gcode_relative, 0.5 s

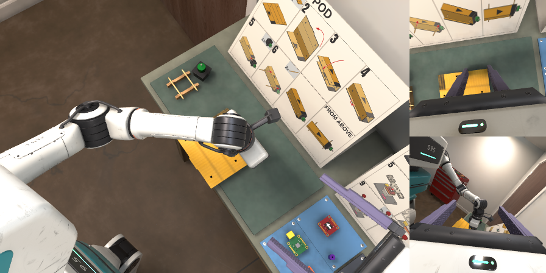R 431 -197 323, 2 100 -7, 90 1 43, 128. L 569 -31 33, 35 -9 -93, -26 -97 -1, 58. Base. Camera 277 -145 940, 23 24 -94, 65 -76 -3

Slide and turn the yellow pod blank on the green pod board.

T2 G91 G1 X1.4 Y0.9 Z-6.3 A-0.1 B0.2 C0.6 S72.6
